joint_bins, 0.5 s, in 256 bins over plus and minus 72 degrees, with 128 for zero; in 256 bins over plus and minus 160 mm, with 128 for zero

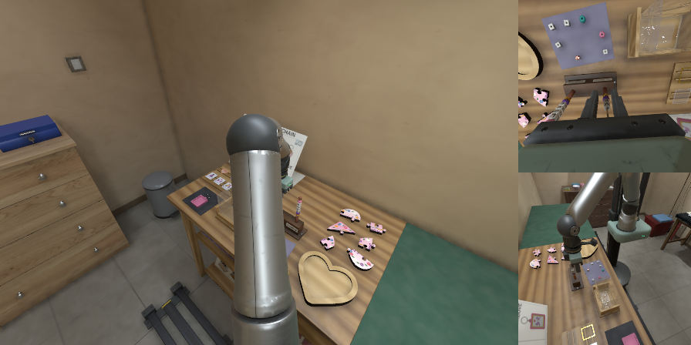R joints 41 38 -19 94 15 51 25, 364 -452 143, 0 0 -100, 100 -1 0, 24. Torso joints 512. Base. Camera -10 84 759, 52 -61 -60, -76 -65 0

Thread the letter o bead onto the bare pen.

132 112 133 165 124 105 102 55 128 128 128 128
